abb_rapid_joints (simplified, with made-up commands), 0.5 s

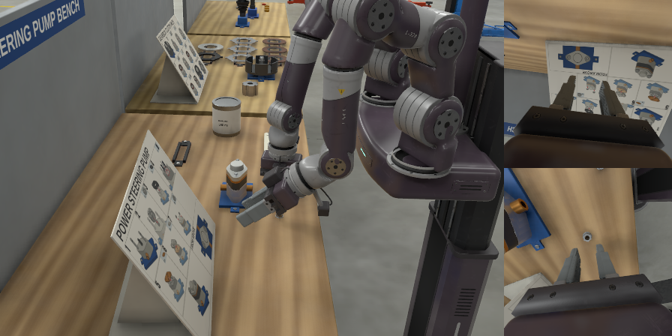R joints -40 33 30 99 0 18 -41, 339 46 60, 0 1 -100, -99 17 0, 32. L joints 25 9 49 124 -34 -51 -1, 414 247 148, 75 -13 -65, 17 99 0, 45. Torso joints 865. Base. Camera 394 1160 729, 1 -89 -46, -100 -3 2
T_ROB_R: MoveAbsJ [-40.0,32.8,30.0,98.9,0.4,17.7,-40.8], v10, fine, tool0;
T_ROB_R: g_MoveTo 31.7;
T_ROB_L: MoveAbsJ [25.0,9.4,48.7,123.9,-34.0,-51.2,-1.3], v10, fine, tool0;
T_ROB_L: g_MoveTo 45.5;
Set_torso [865.5];
Set_base [0.0,0.0,0.0];

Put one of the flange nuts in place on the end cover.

T_ROB_R: MoveAbsJ [-39.6,32.8,30.0,98.9,0.5,17.7,-41.2], v10, fine, tool0;
Set_base [0.0,-0.1,0.0];
